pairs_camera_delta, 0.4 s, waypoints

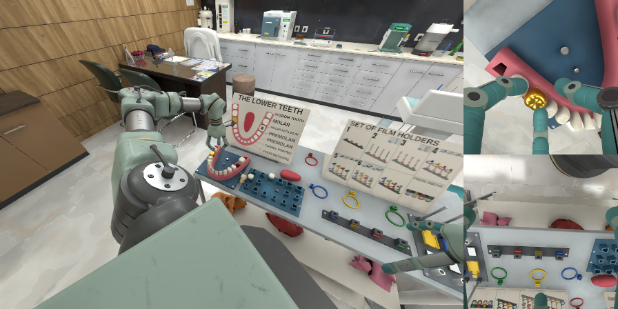R 406 229 322, 0 69 72, -58 -59 56, 142, tips 0 -82 147, 71 41 147, -71 41 147. L -71 -42 814, 1 69 72, 85 38 -37, 35, tips 0 26 146, 22 -13 146, -22 -13 146. Base. Head 54 46. Camera 647, 0 -69 -72

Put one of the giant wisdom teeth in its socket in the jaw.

R: position x=+0 y=+0 z=+1 rotation rx=+0.0 ry=+0.0 rz=+0.0 | L: position x=+69 y=+42 z=-45 rotation rx=-0.2 ry=-27.5 rz=-28.5 grip=+2 thumb thumb_x=+0 thumb_y=+0 thumb_z=+0 index index_x=+1 index_y=-1 index_z=+0 middle middle_x=-1 middle_y=+0 middle_z=+0 | base forward=+0 left=+0 turn_left=+0.0
